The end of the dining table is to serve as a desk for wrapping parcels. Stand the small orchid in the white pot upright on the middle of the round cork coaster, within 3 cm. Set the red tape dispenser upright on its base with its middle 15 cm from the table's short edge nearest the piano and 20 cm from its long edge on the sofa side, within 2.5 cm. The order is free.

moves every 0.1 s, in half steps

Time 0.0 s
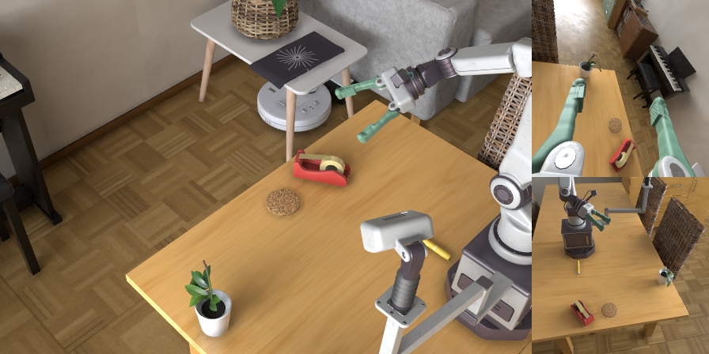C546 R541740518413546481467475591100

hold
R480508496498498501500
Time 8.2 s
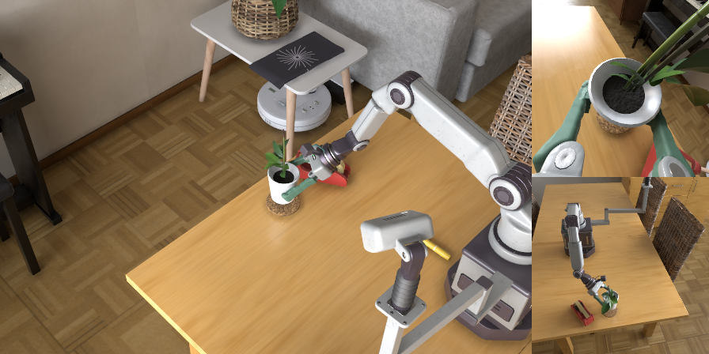C546 R510828552420559488486500599076

R500532500
R500534500
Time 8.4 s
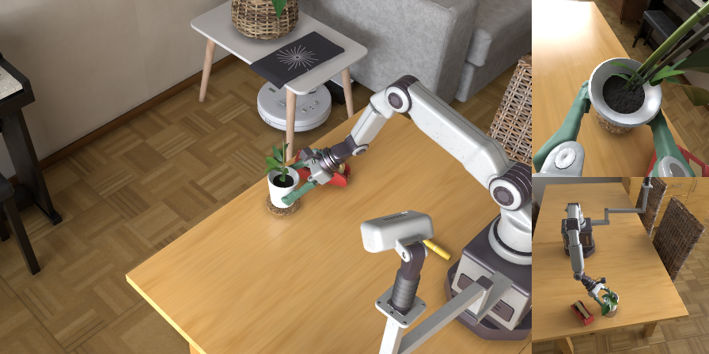C546 R510833552420559488485500599076

R502526501
R502520501
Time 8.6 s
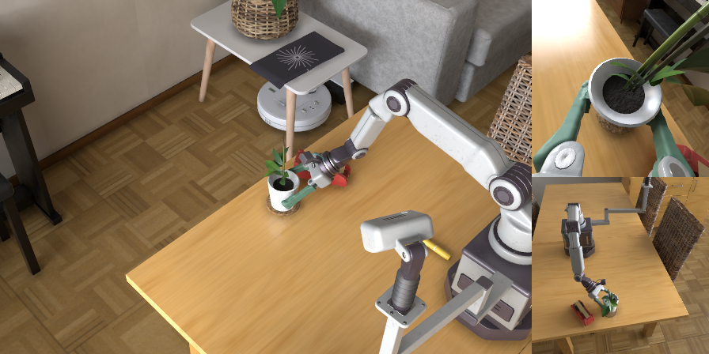C546 R510835552420559488485500599076

R500516500
R500510500
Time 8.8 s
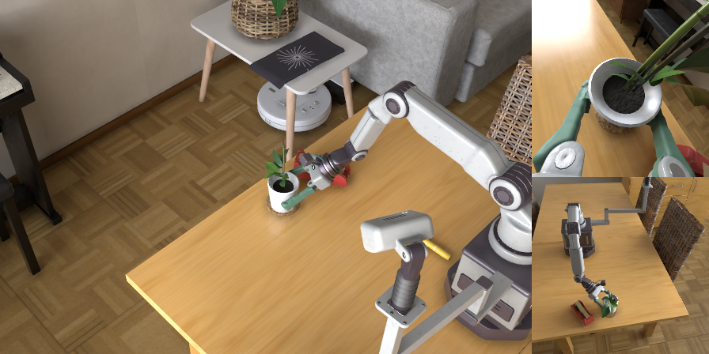C546 R510837552420559488486500599076

hold
hold
R500506500500500500523
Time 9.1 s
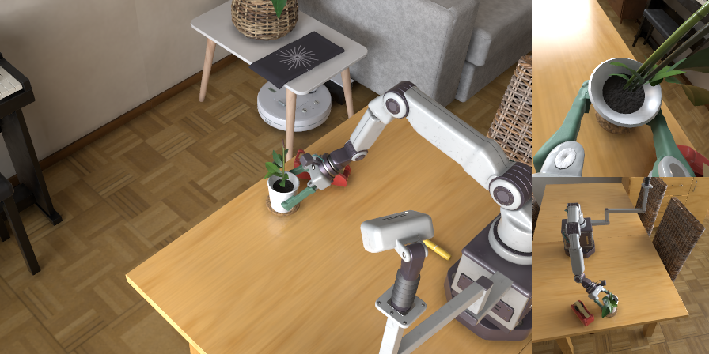C546 R510837552420559488485500599076

hold
hold
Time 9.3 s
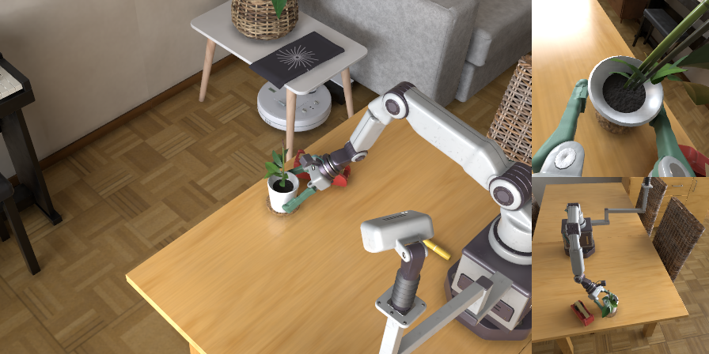C546 R510837552420559488486500599099

hold
hold
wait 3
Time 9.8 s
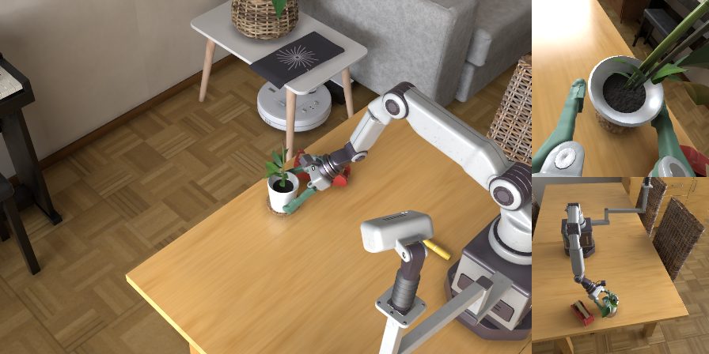C546 R510837552420559488486500599100

R532484503
R564466509
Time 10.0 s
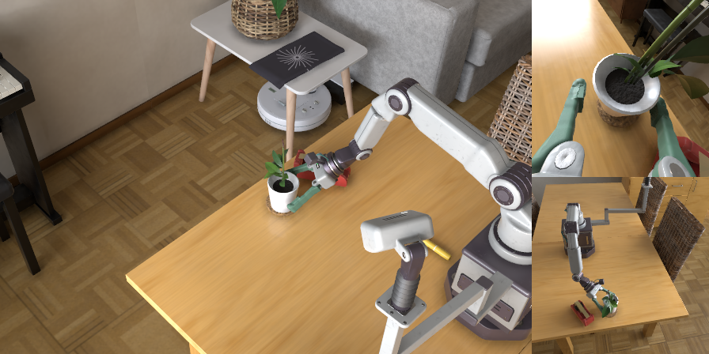C546 R515835553420559489486500599100

R582458512
R587454509497498497500
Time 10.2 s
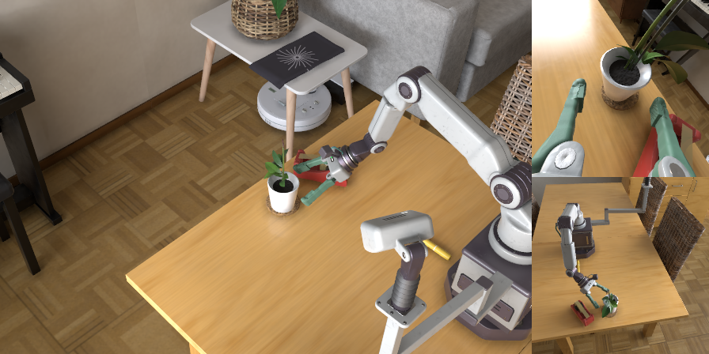C546 R524830554420559489486500599100

R577450502489496488500
R556454494479496479500
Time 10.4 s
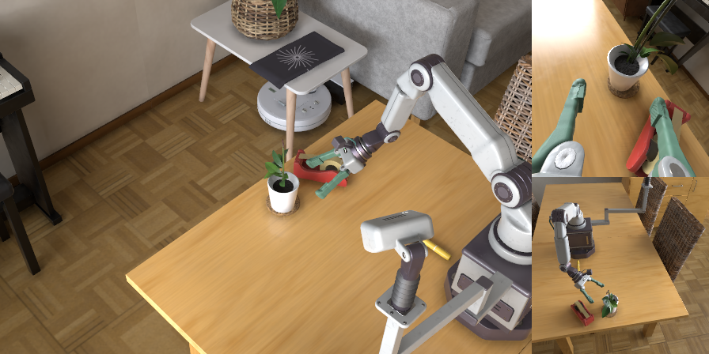C546 R532825554423562484485506599100

R541462496477498472500
R530474503483500468500
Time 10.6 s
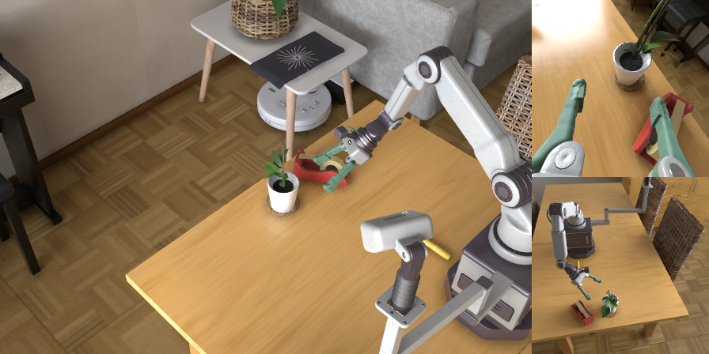C546 R536821554431569479486515598100

R526484516489506466500
R525492528496512463500
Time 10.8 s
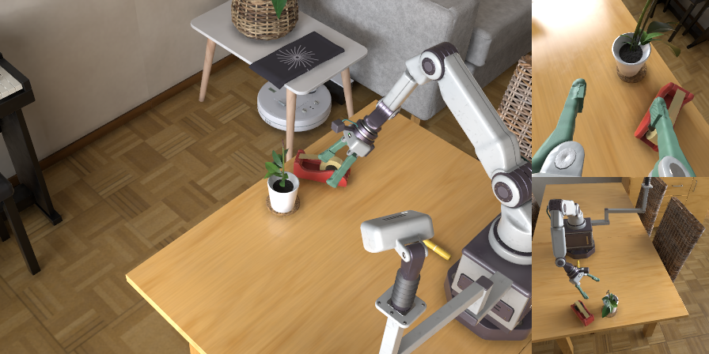C546 R538819556440577479491520598100

R523498540502516465500
R522504551507520469500
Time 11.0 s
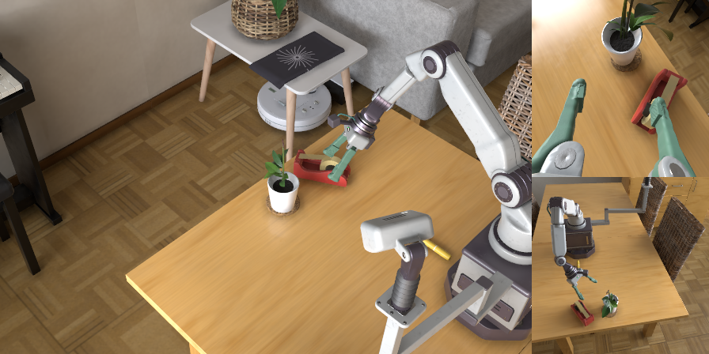C546 R541819561449584484500519598100

R518510558512524474500
R512514564515526477500
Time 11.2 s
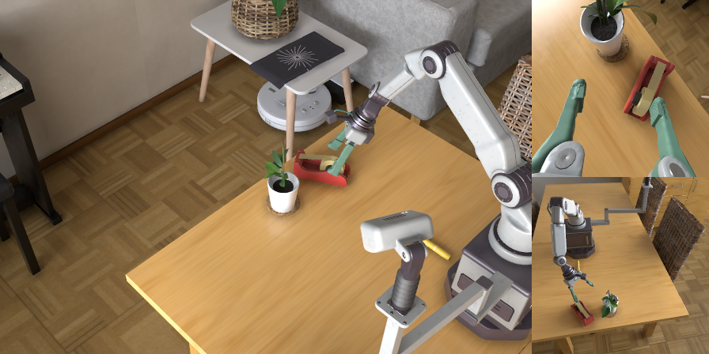C546 R543821568456589493511513599100

R507518569518526480500
R501520565519524487500
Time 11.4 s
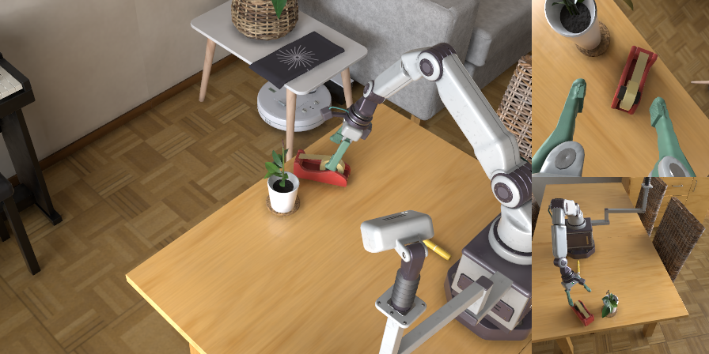C546 R543822576461592503521505598100

R497526545512518493500
R495528524507510496500
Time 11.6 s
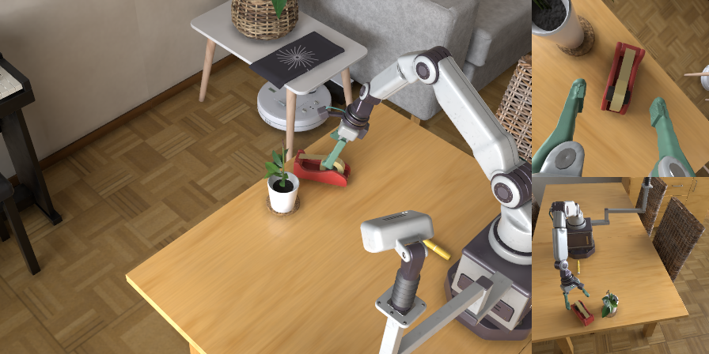C546 R543826580464593509526501596100

R497518510
hold
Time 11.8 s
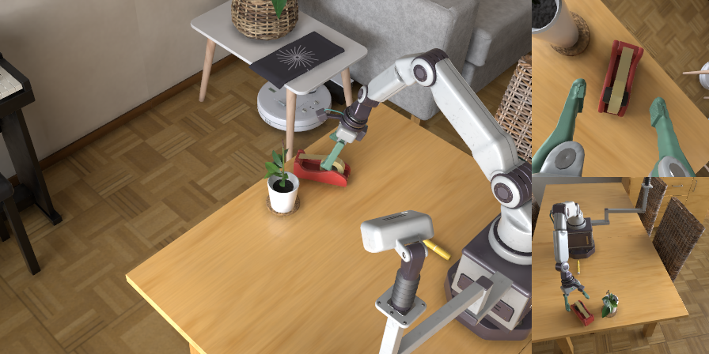C546 R542827581464593510527500596100

R500500500
hold
R498506499500500500493
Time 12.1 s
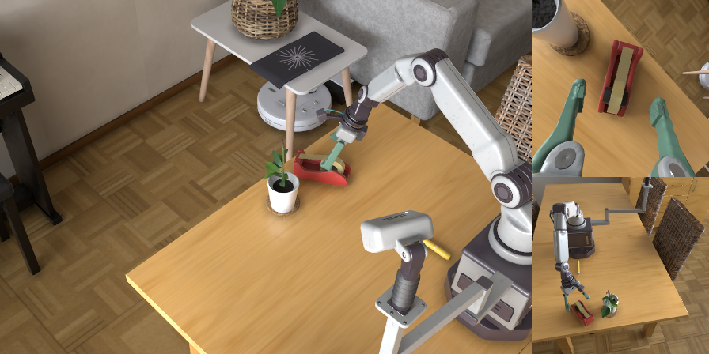C546 R542827581464593510527500596100

R494530500
R487554500500500500488
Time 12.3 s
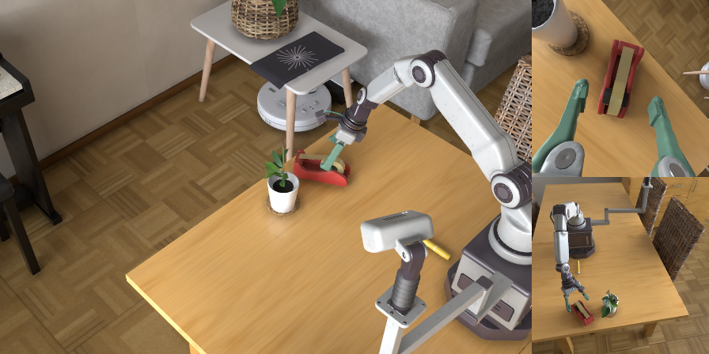C546 R542830581464593510527500596093

R487564502
R487562502
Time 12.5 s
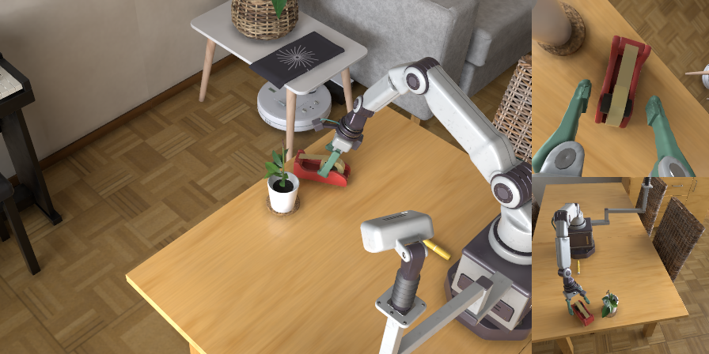C546 R540837581465593510527500596086

R489550503
R493536502502500501460
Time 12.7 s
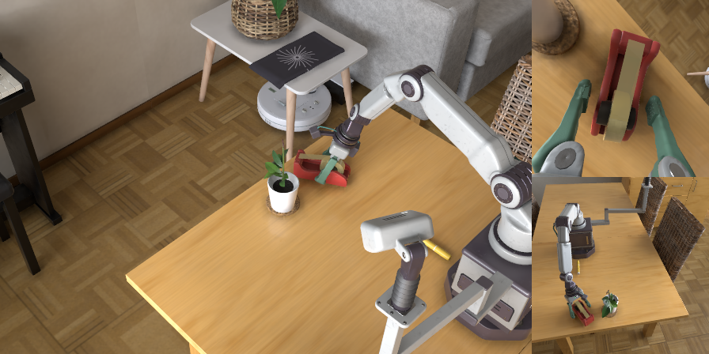C546 R539843581465593510527500596086

R498518501502500501460
R498506499499500502467
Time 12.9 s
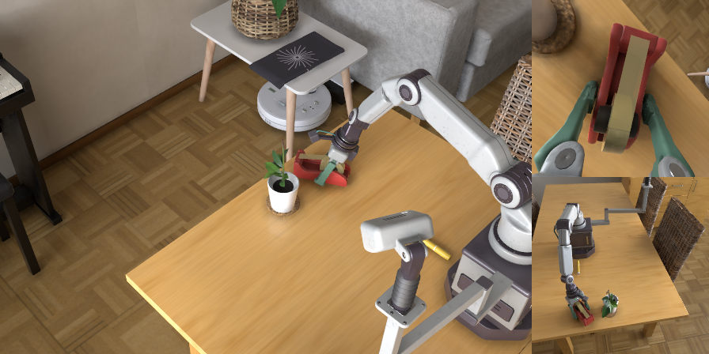C546 R539845581464593510527500596058

hold
R499500502
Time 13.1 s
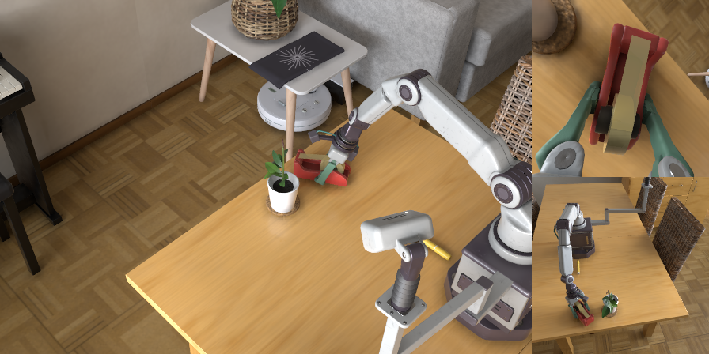C546 R539845581464593510527500596057

hold
hold
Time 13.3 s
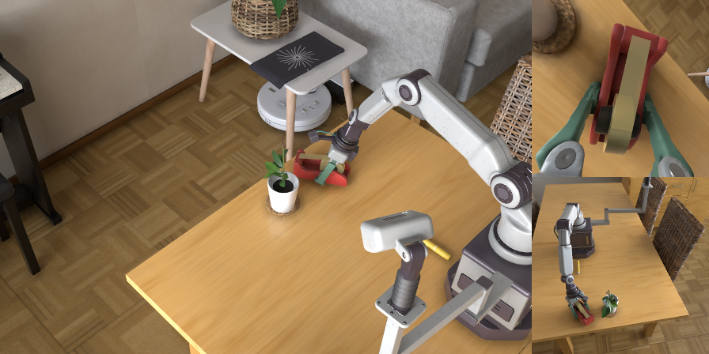C546 R539845581464593510527500596057

R501466504500502500500
R508432509500504500500
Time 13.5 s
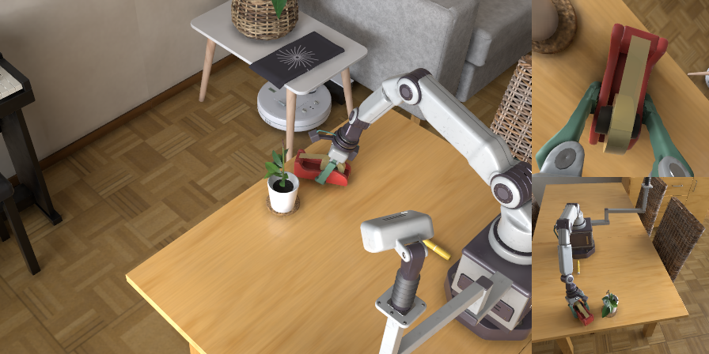C546 R539843581464593510528500596057

R529416523500512500500
R554420537500522500500
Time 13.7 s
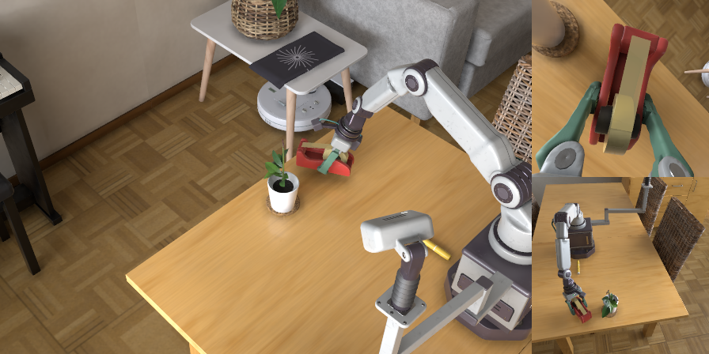C546 R542834583465593512531500595057

R573442549500530500500
R588470555500534500500
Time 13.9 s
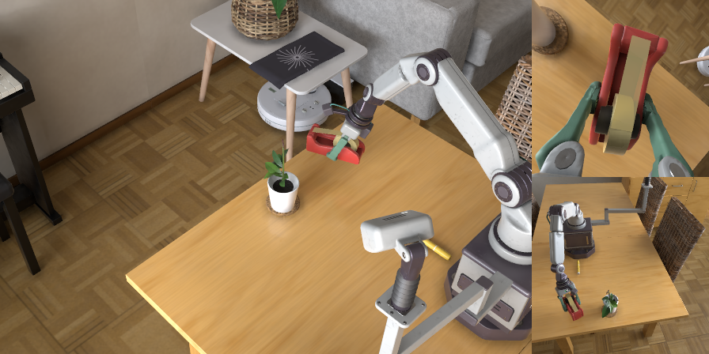C546 R547829587466593514539500592057

R593492551500536500500
R596502548500538500500
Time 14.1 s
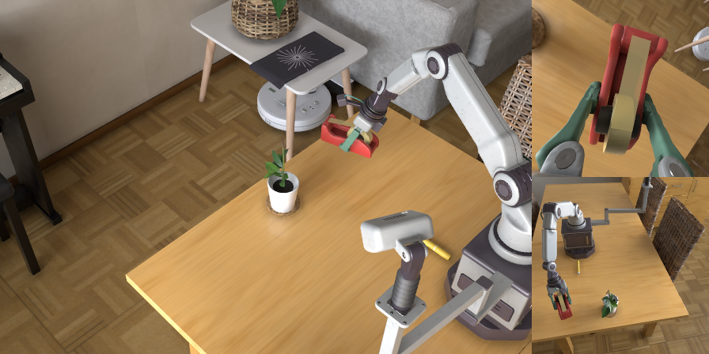C546 R560827594469593520554500584057

R590520540500534500500
R576536531500528500500
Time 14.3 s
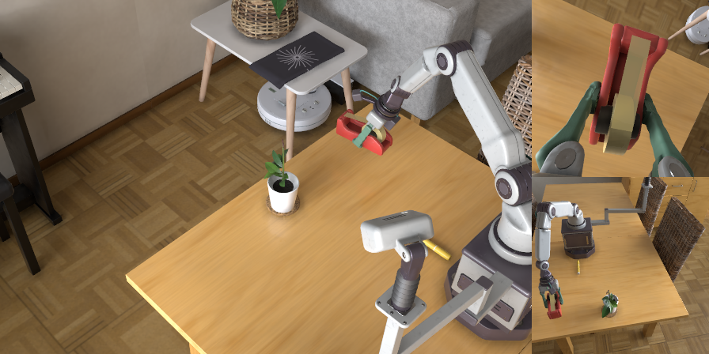C546 R570829599471593523565501576057

R545540518502518499500
R517534505
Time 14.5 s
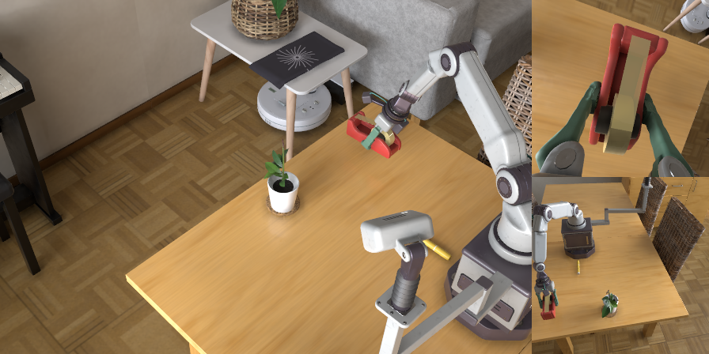C546 R576834601473593526570500571057

R504518499
R500504500
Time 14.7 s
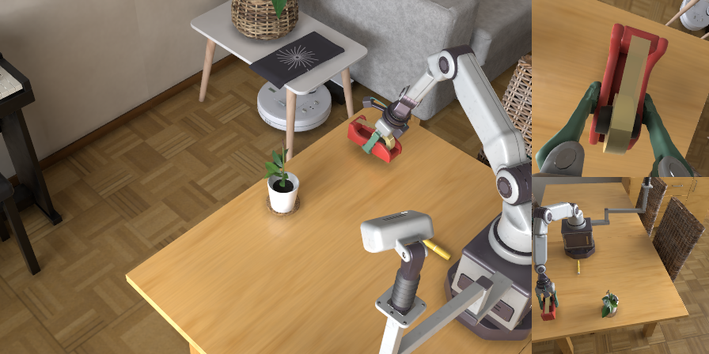C546 R576837601474593526571500571057

hold
hold
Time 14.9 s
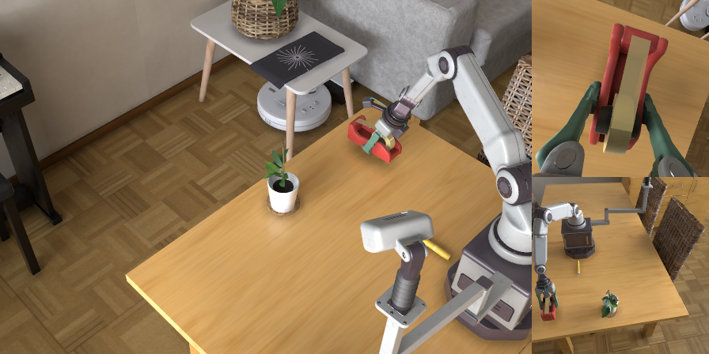C546 R576837601474593526570500571057

hold
hold
R500512500
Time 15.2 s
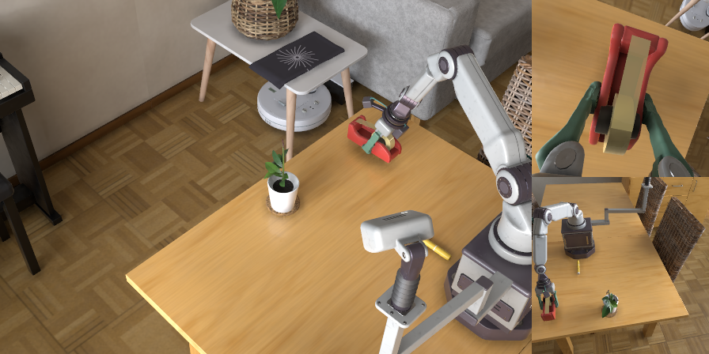C546 R576837601474593526570500571057

R502528501
R502530501
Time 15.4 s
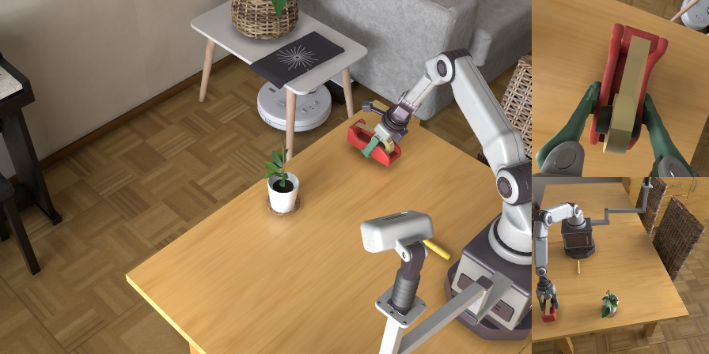C546 R576842601474593526570500571057

R500524500
R500518500
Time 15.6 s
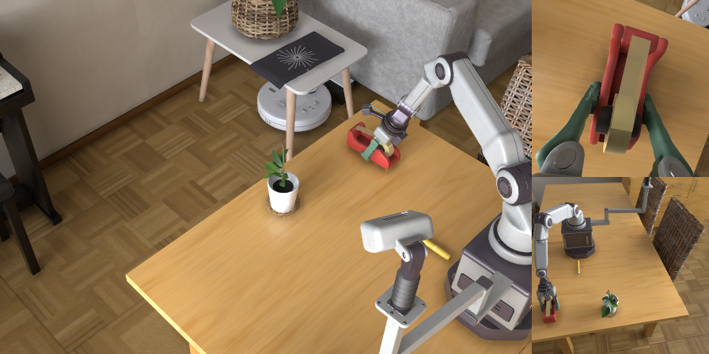C546 R576845601474593526570500571057

R500514500
hold
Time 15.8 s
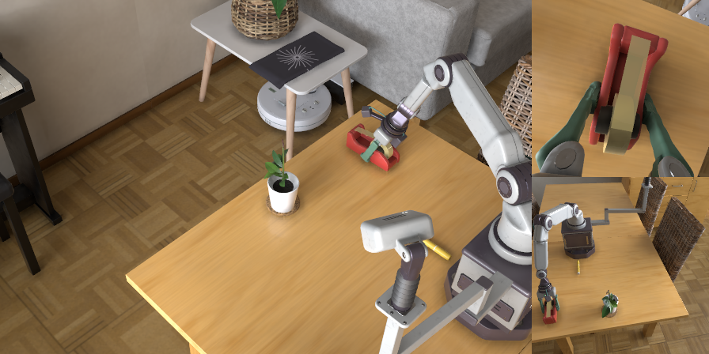C546 R576845602473593526570500571057

hold
R501504498500500500531
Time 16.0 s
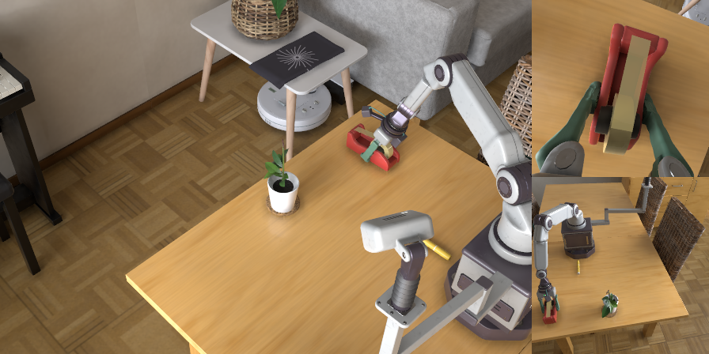C546 R576845602473593526570500571057

hold
hold
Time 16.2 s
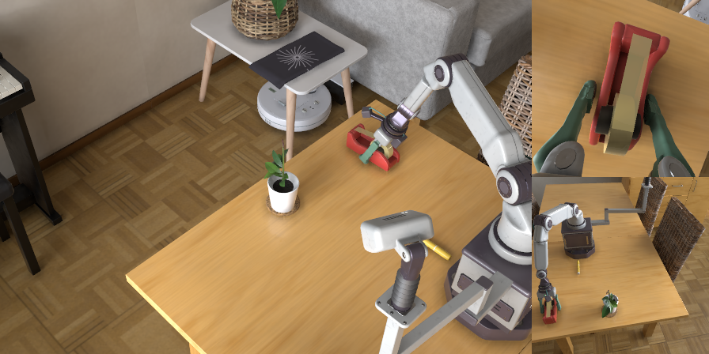C546 R576846601473593526570500571082

R500502500
hold
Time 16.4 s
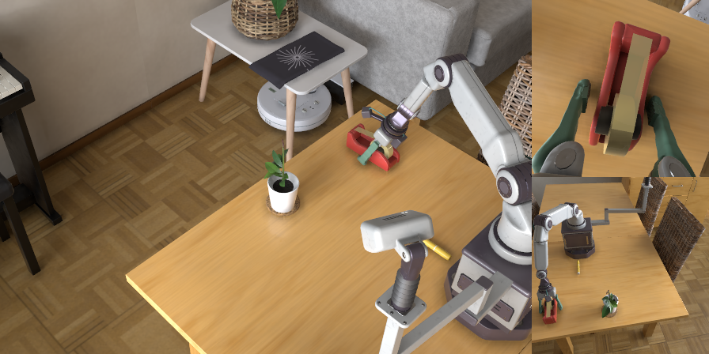C546 R576846601473593526570500571088

hold
R500494500500500500505
R504468495
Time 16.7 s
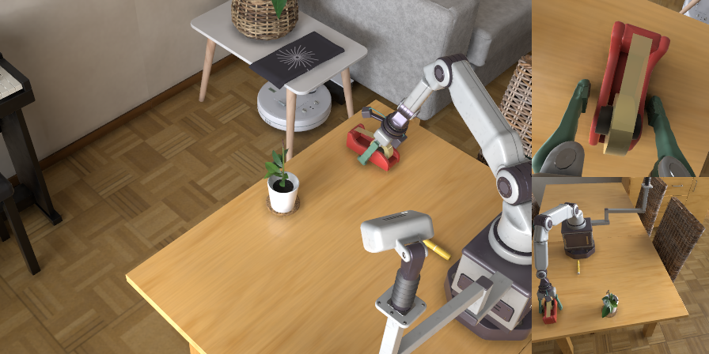C546 R576846601473593526570500571091

R509438492498500499509
R511416491
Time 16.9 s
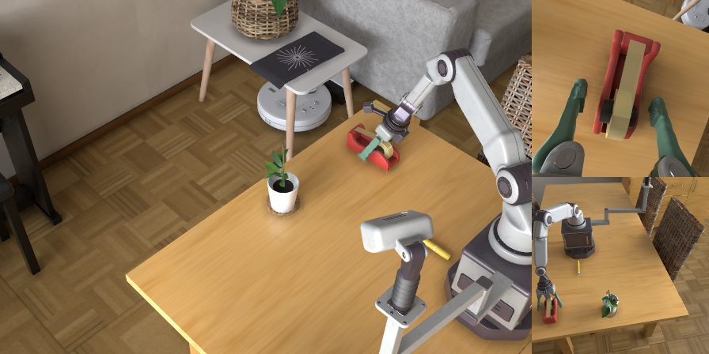C546 R577839601473593526570500571100

R510406488
R507406490
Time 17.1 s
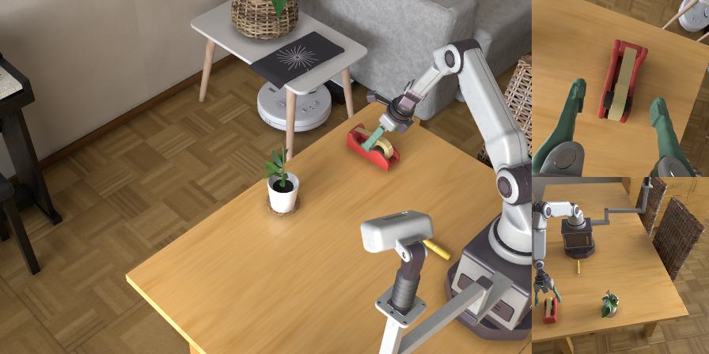C546 R578828599473593526570500571100

R507414492
R506436493
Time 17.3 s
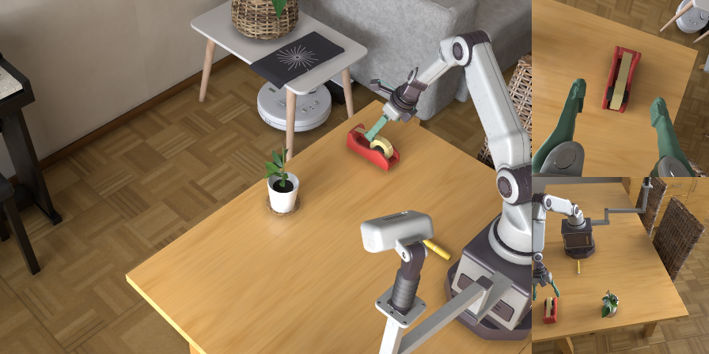C546 R579818599473593526570500571100

R505458497
R502480499
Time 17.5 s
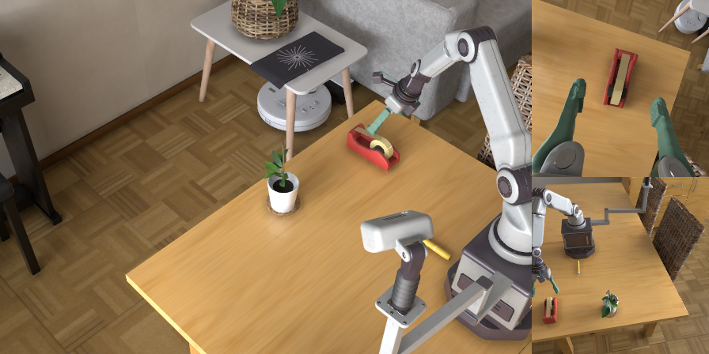C546 R579813598473593526570500571100

hold
R500500500
